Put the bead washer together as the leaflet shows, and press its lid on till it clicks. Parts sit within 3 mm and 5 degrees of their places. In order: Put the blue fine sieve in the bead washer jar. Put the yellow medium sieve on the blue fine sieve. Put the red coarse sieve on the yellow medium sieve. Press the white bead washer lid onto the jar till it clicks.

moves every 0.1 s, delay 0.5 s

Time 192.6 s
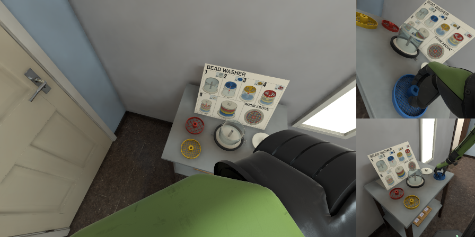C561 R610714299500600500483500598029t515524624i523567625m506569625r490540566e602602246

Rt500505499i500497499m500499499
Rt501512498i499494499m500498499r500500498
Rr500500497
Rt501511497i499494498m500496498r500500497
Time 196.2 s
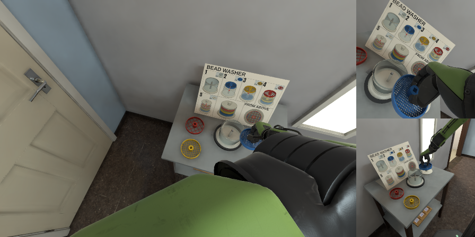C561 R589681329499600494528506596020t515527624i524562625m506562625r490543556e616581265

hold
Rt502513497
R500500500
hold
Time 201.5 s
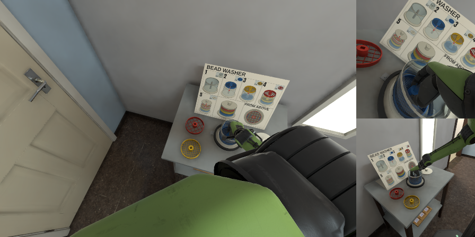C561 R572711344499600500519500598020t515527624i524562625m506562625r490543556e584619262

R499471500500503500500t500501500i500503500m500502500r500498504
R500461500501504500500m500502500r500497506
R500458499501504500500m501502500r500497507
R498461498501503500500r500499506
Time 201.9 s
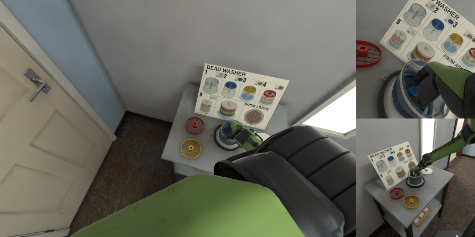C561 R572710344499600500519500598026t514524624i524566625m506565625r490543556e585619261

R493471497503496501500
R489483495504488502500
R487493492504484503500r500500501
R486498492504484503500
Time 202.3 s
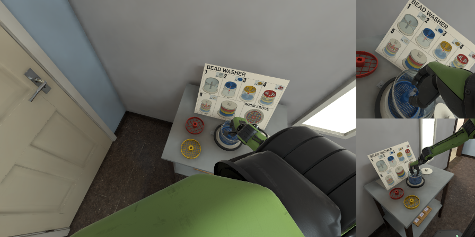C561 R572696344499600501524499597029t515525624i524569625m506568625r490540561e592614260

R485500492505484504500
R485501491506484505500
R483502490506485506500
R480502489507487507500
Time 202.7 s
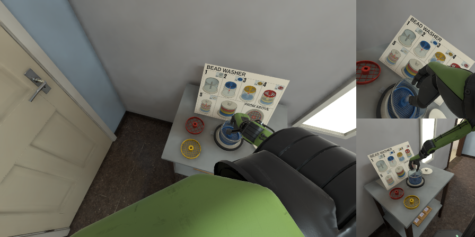C561 R569686342497600505515495599029t515525624i524569625m507569625r490540565e601605259

R475504486507489509500
R470504484507492510500
R471503485507494509500
R476501488506495506500
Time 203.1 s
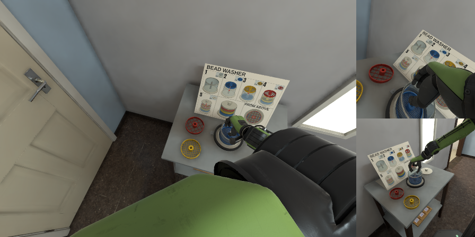C561 R564686340490599510495489599029t515525624i524569625m507569625r490540566e603603256

R486500493
R495499497501499501500
hold
hold
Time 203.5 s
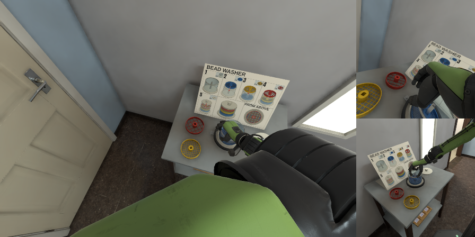C561 R551687334474595518480476595029t515525624i524569625m507569625r490540566e599606250

R501500500 B500500502
B500500511
B500500527
R499500500 B500500538
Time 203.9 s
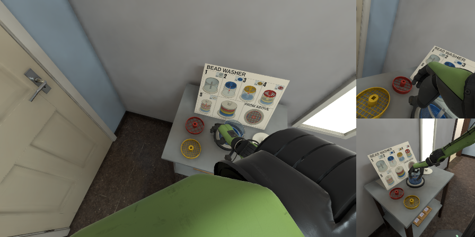C561 R546687331470593521478471593029t515525624i524569625m507569625r490540566e596609246

B500500537
B500500524
hold
hold
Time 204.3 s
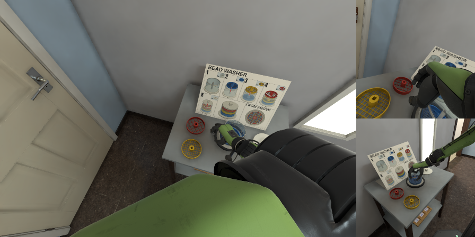C561 R546687331470593521478471593029t515525624i524569625m507569625r490540566e596609246

hold
hold
hold
R498501500t500499500i500501500m500501500
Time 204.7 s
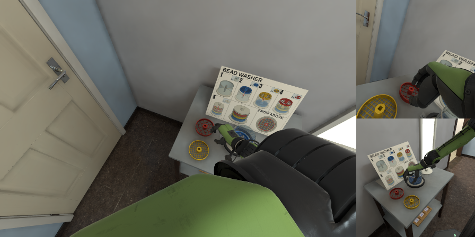C561 R546687331470593521478472593029t515525624i524569625m507569625r490540566e596609245

R493504497498502497500t500492500i500508500m500508500
R486509494496504494500
R480511493494504491500
R478512492492503488500
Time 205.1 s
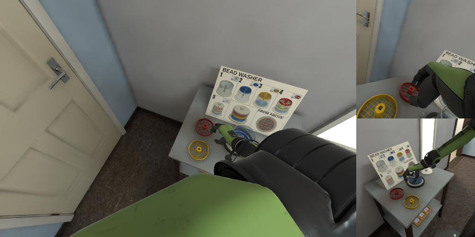C561 R546687331470593521478472593029t515525624i524569625m507569625r490540566e596609246

R477512492491502487500
R476513491490500487500
R477517491490497489500
R478520491492495491500
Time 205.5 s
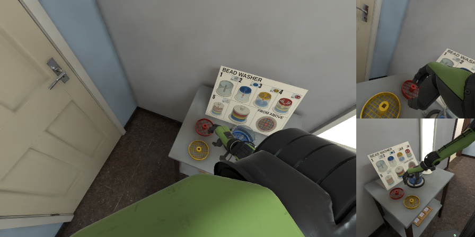C561 R542690330476595519480476595043t514518624i524576625m507576625r490540566e592612244

R485520493495495495500
R493517496
R498512498
R499507500
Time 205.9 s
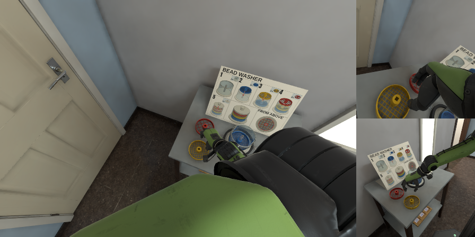C561 R534696326494600506478493597045t514517624i524577625m507577625r490540566e579621240

hold
hold
hold
R500511500t501505500i499495500m500495500
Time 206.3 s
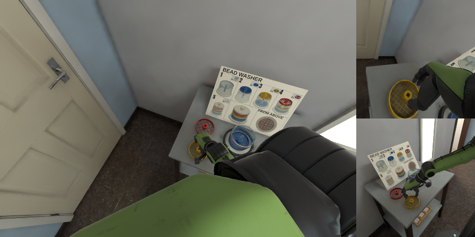C561 R529704323501600500473500596045t514517624i524577625m507577625r490540566e568625241

R501522500
R500524501t500505500i500495500m500495500
R500519501t500504500i500495500m500495500
R500511500i500495500m500495500
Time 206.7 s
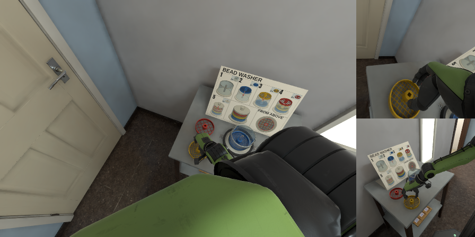C561 R529705323500600500473500596045t514517624i524577625m507577625r490540566e567626241

R500504500t500503500i500495500m500495500
Rt500503500i500495500m500495500
Rt500504500i500495500m500495500
Rt500504500i500495500m500495500
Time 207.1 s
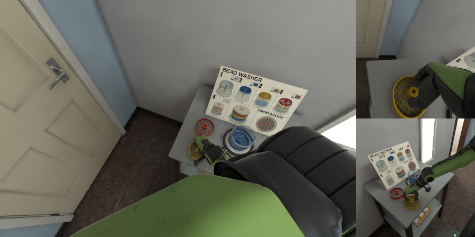C561 R529713323500600500473500596035t515522624i524572625m507572625r490540566e564627243

Rt500499500i500494500m499500500
Rt500503499i500498499m500498499
Rt501512497i499496498m500495498r500501498
Rt501517496i499495498m500493497r500500497
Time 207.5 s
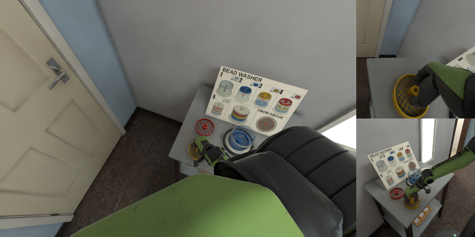C561 R529715323500600500473500596026t515525624i524566626m507566625r490540566e563628244

Rr500500497
Ri499493498r500500497
Rr500500497
Rm500492497
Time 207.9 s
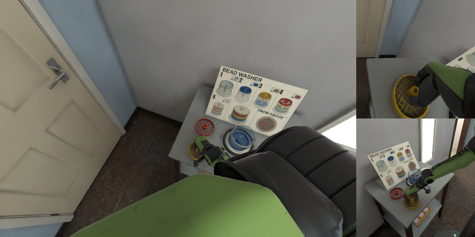C561 R529715323500600500473500596023t515525624i524562626m506564625r490540566e563628244

R500498500t502515496r500501497
R500492500
R501484500m499492497r500501497
R507472501500502500500t502516496i499492498r500501498
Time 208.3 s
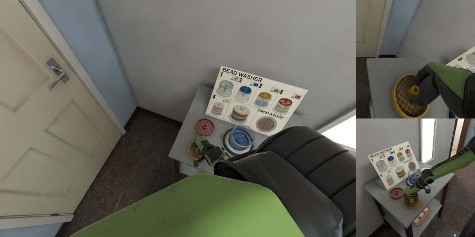C561 R529715323500600500473500596020t515527624i524562625m506564625r490540562e563628244

R515463503500504500500r500501498
R526461506500507501500m500492497r500501499
R535464508500509501500t501518495i498490497m500491497r500501499
R540470509500510500500t501518494m500491496
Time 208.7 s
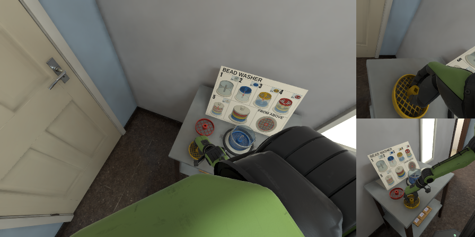C561 R529712323500600500473500596020t515527624i524562625m507563625r490541558e564628243

R541474509500511500500
R541478509500511500500
R540481510500511500500
R540484510500511499500
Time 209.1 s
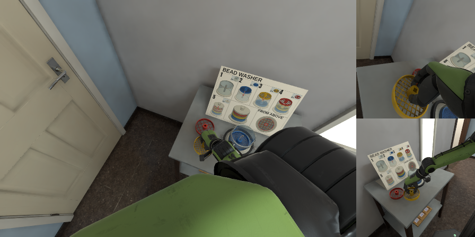C561 R537698325500600500480500598019t516528624i525562626m506563625r490542556e574623242

R541487510499512499500
R542490510500512499500
R543493511500512500500
R542500510500510500500
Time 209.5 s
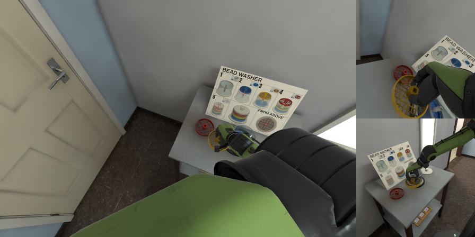C561 R554687329499600500496500600019t516528624i525562626m506562625r490543556e593612247

R538507509501507500500
R524512506500504499500
R510513503
R501510501
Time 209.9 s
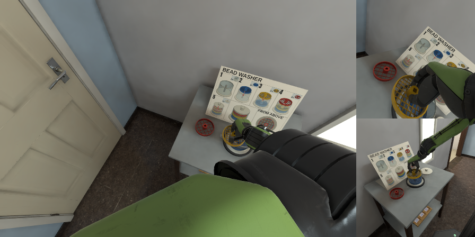C561 R571682333500600499513501599019t516528624i525562626m506562625r490543556e607598256

R499506501500500500500
R499503501
hold
hold
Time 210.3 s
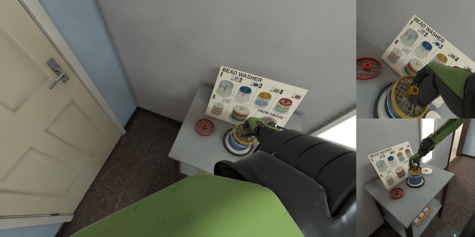C561 R584685336500600500521500598019t516528624i525562626m506562625r490543556e611592261

hold
Rt500518495i497489496m500492497 B500500499
B500500489
B500500472
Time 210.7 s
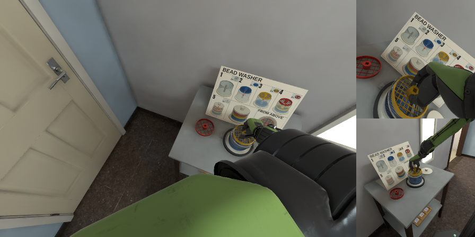C561 R585688336500600500522500598019t516528624i525562626m506562625r490543556e609595260

R501500499 B500500454
B500500444
B500500444
B500500453
B500500470
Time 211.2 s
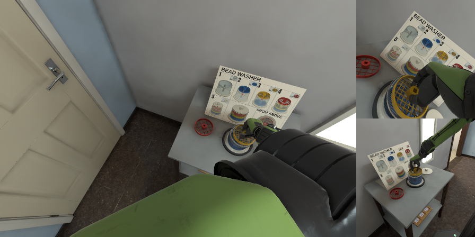C561 R585688336500600500522500598019t515528624i524562625m506562625r490543556e609596261

hold
hold
R499500501
hold
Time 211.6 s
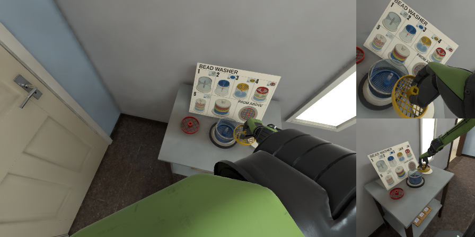C561 R585688336500600500522500598019t515527624i524562625m506562625r490543556e608595262

hold
R488497506501500500500
R474494514502500500500
R462491521503499501500t502519494i498490496
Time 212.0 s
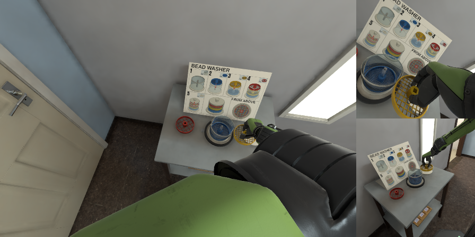C561 R585688336500600500522500598019t515527624i524562625m506562625r490543556e609595260

R457489523504497501500
R458492522503496501500
R463497520502496501500
R477505513501497500500
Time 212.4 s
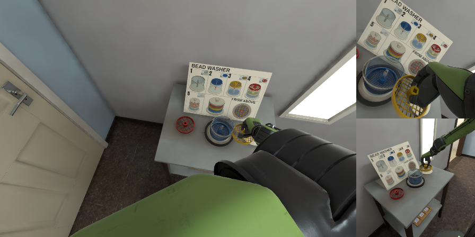C561 R583688337500600501522500598019t515527624i524562625m506562625r490543556e608597260

R490510506500498500500
R497510502500498501500
R499507500
hold
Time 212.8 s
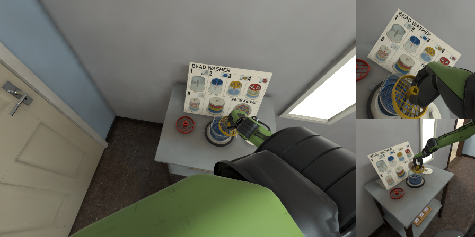C561 R564684347498600506518495598019t515528624i523562625m506562625r490543556e598608261

hold
hold
R500500500499501499500
R500501500497502498500
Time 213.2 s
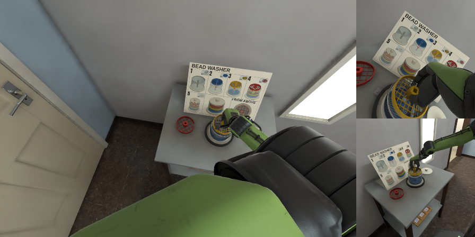C561 R560687350498600506515495599019t515528624i523562625m506562625r490543556e591615261

R499502501497503498500
R499504501
R499505500
R500505499
R501505500
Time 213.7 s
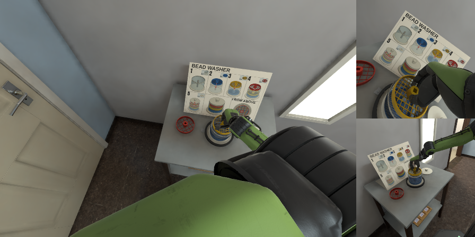C561 R560688350498600506515495599019t515528624i523562625m506562625r490543556e590615261

R500505500500500500500
R499504500
R500504500
R500505500500500500500
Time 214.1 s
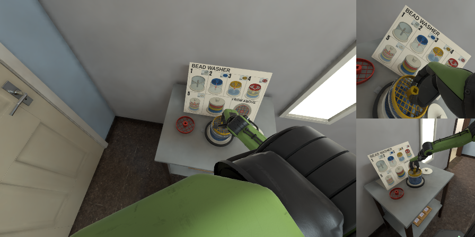C561 R560689350500600503518497598019t515528624i523562625m506562625r490543556e588617262

R500506500
R500505500
R500505500500500500500
R500504500
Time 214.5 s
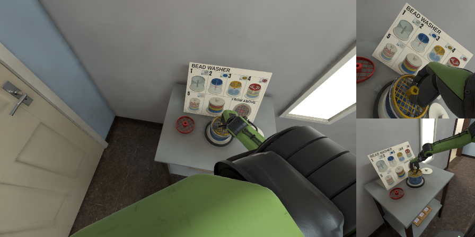C561 R560691350500600502517498598019t515528624i523562625m506562625r490543556e587618262

hold
hold
hold
R500505500499500500500
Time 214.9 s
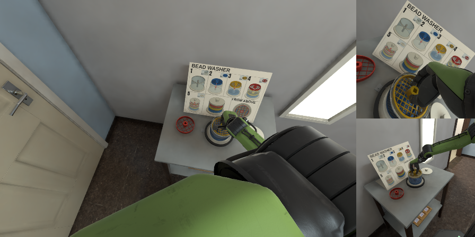C561 R560694350499600502517498599019t515528624i523562625m506562625r490543556e586618262

R499511500
R499516500
R500519501
R501516500499500500500
R500510500
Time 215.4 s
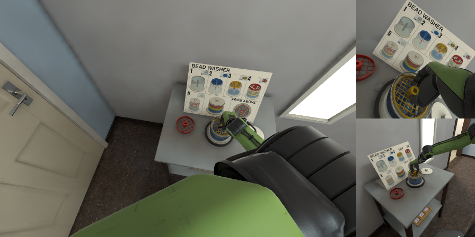C561 R560695350499600502517498599019t515528624i523562625m506562625r490543556e585619262

R500505500500500500500
hold
hold
R500500500t502515496i499493498m500494498
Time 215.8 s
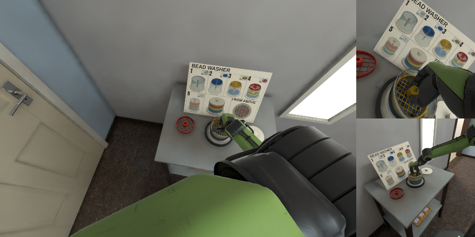C561 R560701350499600500517500599019t515528624i523562625m506562625r490543556e581621263

R500499500t501505499i500498499m500498499
R500499500t500499500i500501500m500501500
R499497500t500498500i500502500m500502500
R499490500500501500500t500497500i499503500m500503500
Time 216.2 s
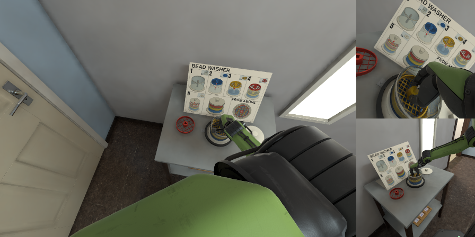C561 R560704350499600500517500599019t515528624i523562625m506562625r490543556e580622264

R500482500500502500500t500498500
R500476499501501499500m500502500
R499475499501498498500t500501500i500503500m500503500r500498504
R499482500502493496500t500501500r500497506
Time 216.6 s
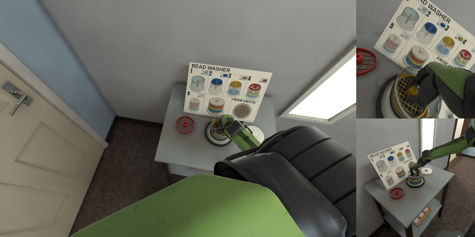C561 R560703350499600500517500599021t516526624i524563625m506563625r490543556e580622264

R498490500502489495500i501502500r500497507
R499495499502486493500r500499506
R498496499502485493500
R499496499502485493500r500501503
